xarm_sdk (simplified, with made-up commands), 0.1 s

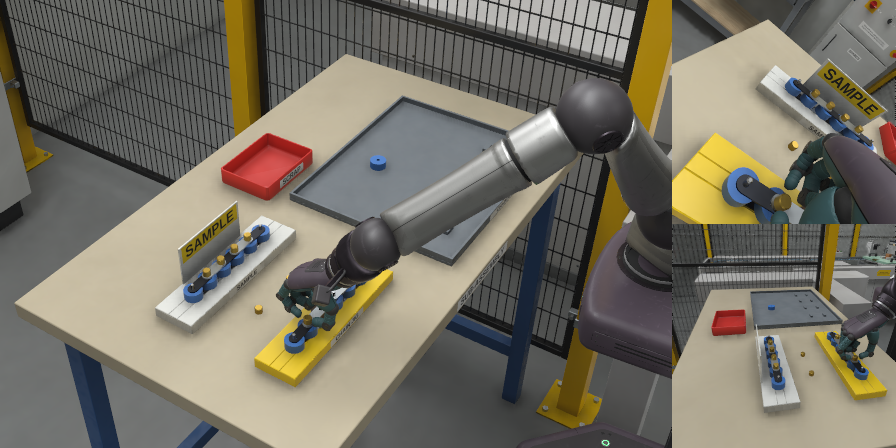R 531 361 45, 0 0 -100, 100 -9 0, 11, tips 18 28 106, 17 66 108, 6 44 74, -10 40 66, -22 39 60. Camera -27 1287 1125, 37 -68 -63, -88 -48 0
arm.set_servo_cartesian([531.2, 360.6, 45.4, 179.9, -0.3, 85.1])
arm.set_gripper_position(101)
arm.move_thumb(17.7, 28.4, 106.5)
arm.move_index(17.4, 65.9, 107.7)
arm.move_middle(5.9, 43.7, 74.1)
arm.move_ring(-10.0, 40.1, 65.9)
arm.move_little(-21.5, 39.1, 59.6)

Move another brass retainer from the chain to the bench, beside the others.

arm.set_servo_cartesian([531.4, 360.0, 44.8, 180.0, -0.3, 85.1])
arm.set_gripper_position(85)
arm.move_thumb(17.7, 30.9, 106.5)
arm.move_index(17.8, 63.3, 107.6)
arm.move_middle(5.8, 43.1, 73.7)
arm.move_little(-21.0, 39.1, 59.4)
